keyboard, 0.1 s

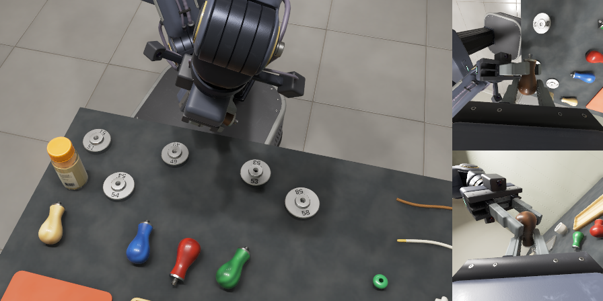R -6 549 440, 25 -28 -93, -53 76 -37, 23. L -34 532 444, -19 91 35, -27 30 -92, 34. Camera 721, 0 82 57, 100 0 0

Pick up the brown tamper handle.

R> x23 L> w1 z14
